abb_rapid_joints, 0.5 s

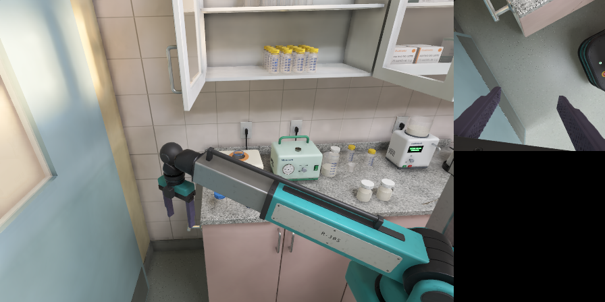R joints 27 102 204 0 -102 -81, 680 -323 164, 0 0 -100, -81 58 0, 92. Torso joints 664. Camera 524 361 804, -2 -88 -47, -100 4 -2
MoveAbsJ [27.3,101.8,203.6,0.3,-101.9,-81.5], vmax, fine, tool0;
g_MoveTo 92.0;
Set_torso [663.9];

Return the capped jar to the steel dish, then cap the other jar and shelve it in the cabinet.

MoveAbsJ [36.5,100.9,205.9,0.1,-101.1,-112.5], vmax, fine, tool0;
